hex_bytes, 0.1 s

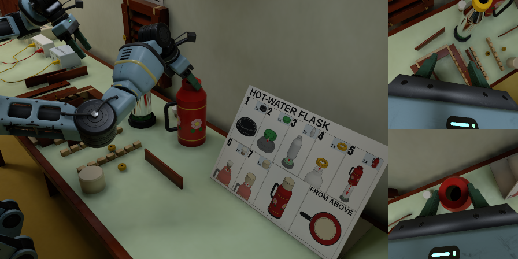R -12 517 1076, 49 82 31, 53 1 -85, 62. L -386 475 1242, 51 86 0, 1 0 -100, 70. Base. Camera 740, 0 54 84, 100 0 0

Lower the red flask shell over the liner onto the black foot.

8597FE7838008008008FA8008008008008008005DC800800800
